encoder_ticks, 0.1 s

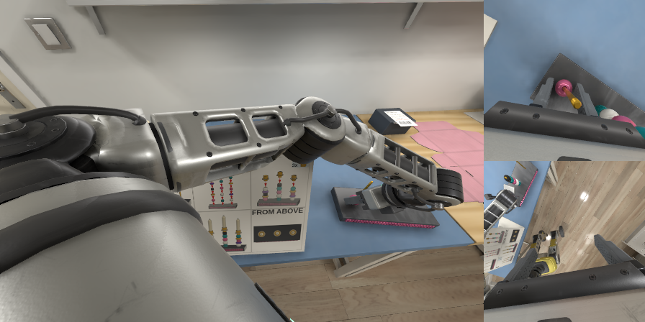R joints -9 137 38 86 -42 110 -154, 346 -312 523, 0 0 -100, 0 -100 0, 110. L joints 81 -14 -115 44 -102 81 125, 532 -7 49, 21 37 -91, 87 -49 0, 42. Torso joints 464. Base. Head 44 48. Camera 97 55 516, 48 47 -74, 70 -72 0
1946,3607,2485,3029,1574,3300,294,110,2965,1892,744,2551,885,2971,3468,42,464,0,0,2048,2549,2591

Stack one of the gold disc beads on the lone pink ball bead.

1946,3607,2485,3030,1574,3300,294,110,2991,1901,758,2572,899,2998,3486,42,464,0,0,2048,2548,2590
